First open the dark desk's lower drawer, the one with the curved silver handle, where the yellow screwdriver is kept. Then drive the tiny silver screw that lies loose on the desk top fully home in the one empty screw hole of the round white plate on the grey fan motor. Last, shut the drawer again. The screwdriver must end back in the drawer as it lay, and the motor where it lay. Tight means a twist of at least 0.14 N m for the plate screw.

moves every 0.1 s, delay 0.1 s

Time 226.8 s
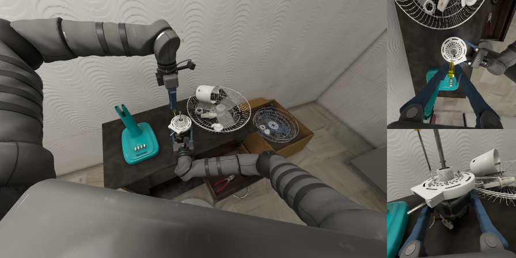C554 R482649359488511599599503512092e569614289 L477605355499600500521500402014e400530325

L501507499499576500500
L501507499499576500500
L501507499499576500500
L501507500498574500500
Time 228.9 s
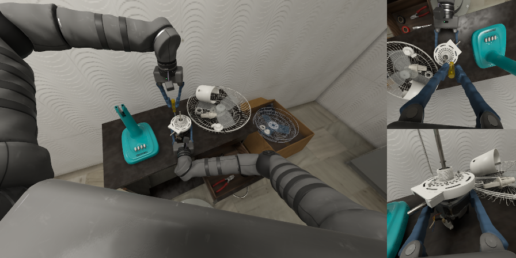C554 R482649359488511599599502512092e569614289 L477604355499600499400499494014e402523324

L501500500501427501500
L500500500501424500500
L500500500502424500500
L501500500502423501500e498506501
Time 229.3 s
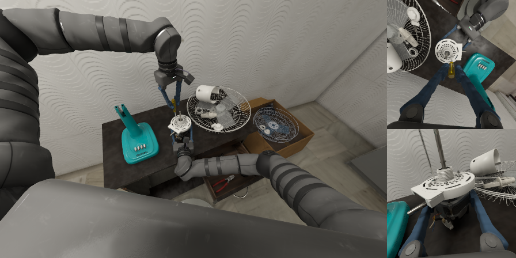C554 R482649359488511599599502512092e569614289 L477604354499600499435498424014e401526324

L501501501501423501500e500506501
L501500501501423501500
L500500502501423501500
L500500500502423501500
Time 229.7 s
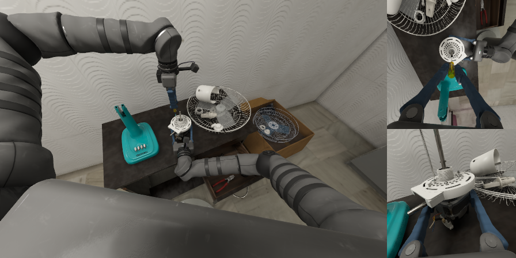C554 R482649359488511599599502512092e569614289 L477604355499600499514499401014e401528325

L500500500502424501500
L500500500502424501500
L500500500502423501500
L500500502501423501500
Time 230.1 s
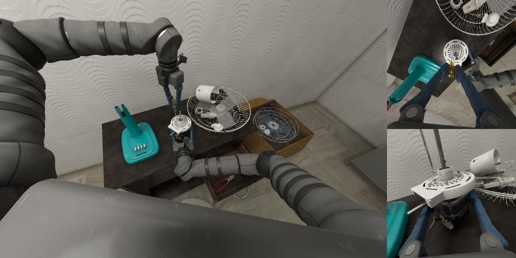C554 R482649359488511599599502512092e569614289 L477604355498600500584501445014e401531326

L500500501502423501500
L499501501501423501500
L499500500502423501500
L499500499502423500500
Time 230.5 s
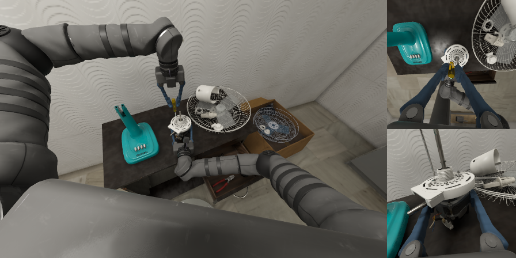C554 R482649359488511599599502512092e569614289 L477604355497600499596503527014e401535326

L500500500502424501500
L500500501501430501500
L500500500501438501500
L499500501500458500500
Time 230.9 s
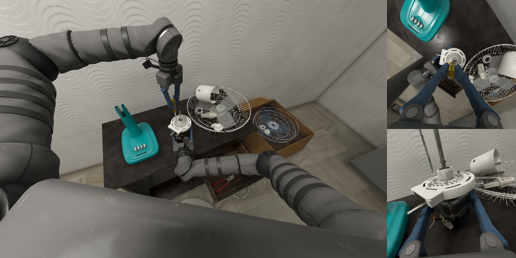C554 R482649359488511599599502512092e569614289 L477604355497600499546502589014e400540327

L499500500500477500500
hold
L500500500500497500500
hold
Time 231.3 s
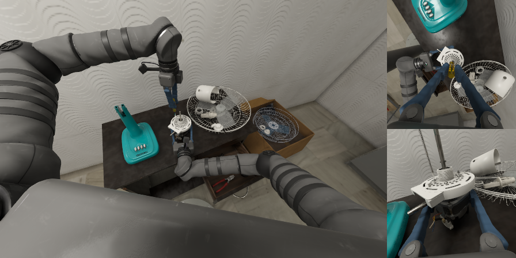C554 R482649359488511599599502512092e569614289 L477604355498600499520502598014e400542327

hold
hold
L500501498501485500500
L499503498501473500500
L499507498501473500500
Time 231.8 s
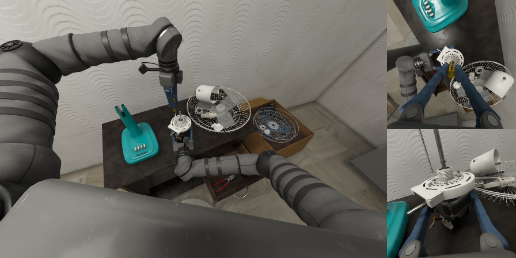C554 R482649359488511599599502512092e569614289 L477604355498600499516502599014e400542327

L498510499500484500500
L499508500500499500500
L499507499500510500500
L500507500499520500500
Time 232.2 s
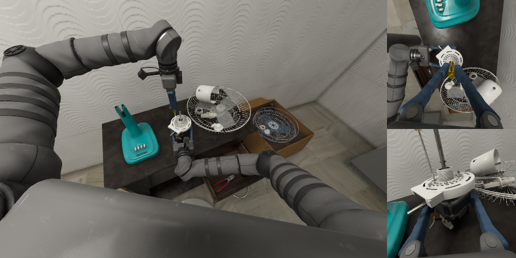C554 R482649359488511599599502512092e569614289 L477605355498600499494501600014e400544327

L500507500499527500500
L500507500499536500500
L499507500499543499500
L499507500499551499500
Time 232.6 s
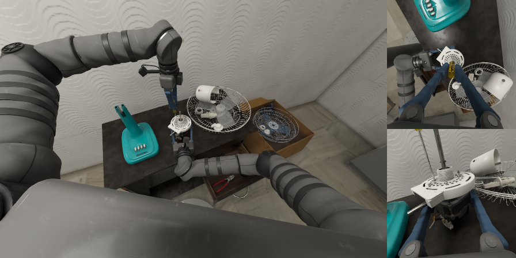C554 R482649359488511599599502512092e568614289 L477605355497600499520501598014e400543327

L499507500499557499500
L500507500499564500500
L500507500499569500500
L500507500499572500500
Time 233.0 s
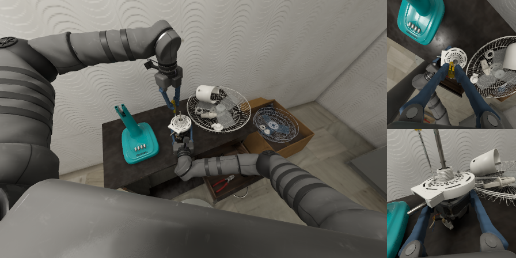C554 R482649359488511599599503512092e569614289 L477605354498600500571502570014e399540327

L500507501498573500500
L500507501498573500500
L501507501498574500500
L500507501498574499500
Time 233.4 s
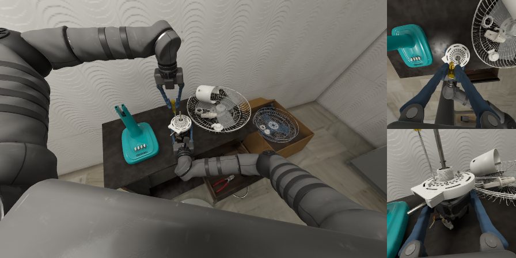C554 R482649359488511599599503512092e569614289 L477605355498600500600502500014e400535326

L500507499499574499500
L499507499499573499500
L499507499499573499500
L499507500498573499500
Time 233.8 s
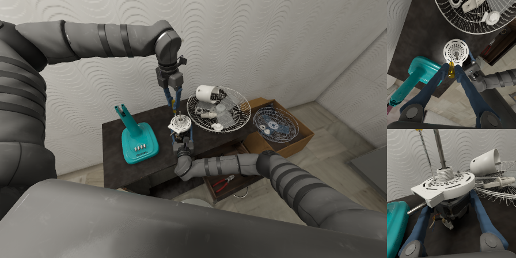C554 R482649359488511599599502512092e569614289 L477605355498600500569501428014e400532326

L498507500498572499500
L500507500498567500500
L499507499499560500500
L499507499499550500500
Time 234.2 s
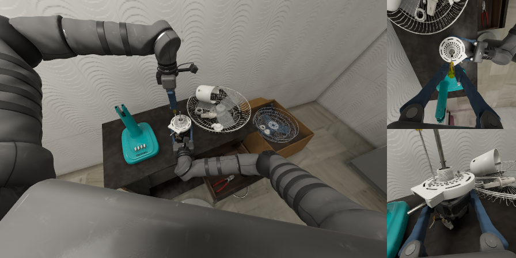C554 R482649359488511599599502512092e568614289 L477605355499600499498499400014e401529325

L499507500499539500500
L499507500499526500500
hold
hold
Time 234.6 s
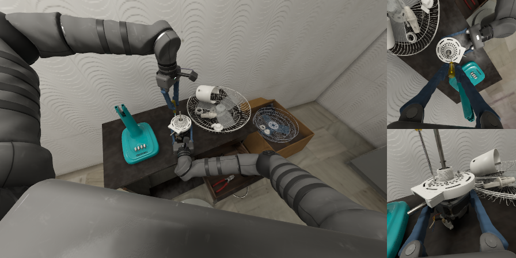C554 R482649359488511599599503512092e569614289 L477605354499600499453499412014e401527325

hold
hold
hold
L500507501499508501500
L499507501499517500500
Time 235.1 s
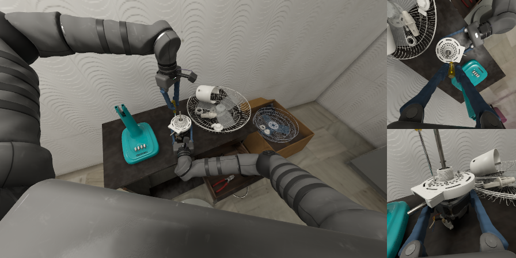C554 R482649359488511599599503512092e569614289 L477605354499600499449499414014e401527325

L499507501499528500500
L499507501499537500500
L499507501499545500500
L499507501499552500500
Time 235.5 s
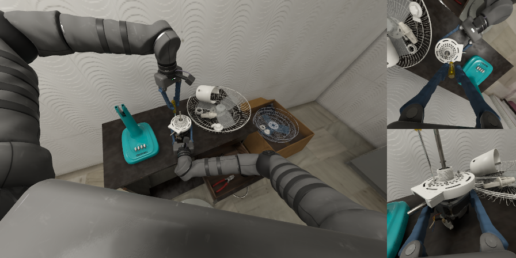C554 R482649359488511599599503512092e569614289 L477605354499600499430498429014e401526325

L499507501499555500500
L500507501499557500500
L500507501499557500500
L500507501499557500500
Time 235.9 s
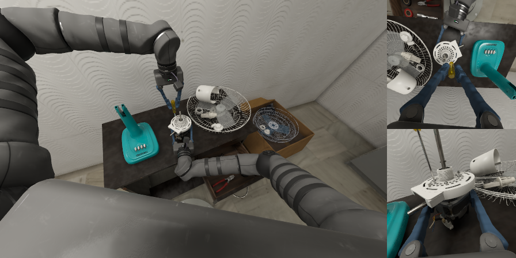C554 R482649359488511599599503512092e569614289 L477605354499600498402499478014e401524324

L500507501499552500500
L500507500500545500500
L501507500500531500500
L501507500
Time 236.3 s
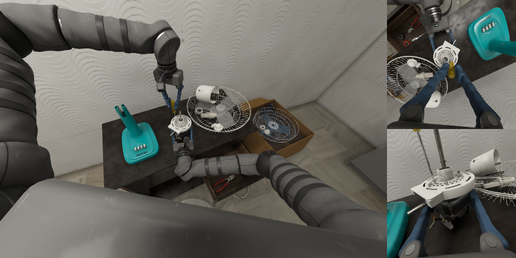C554 R482649359488511599599503512092e569614289 L476605355499600498406499535014e402523324

hold
hold
hold
hold
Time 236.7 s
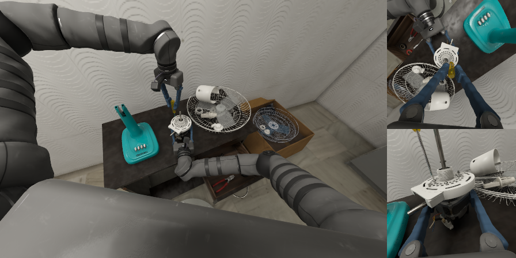C554 R482649359488511599599503512092e569614289 L476605354499600499412499548014e402522324

L501501501
L501496501
L501495500
L500495500
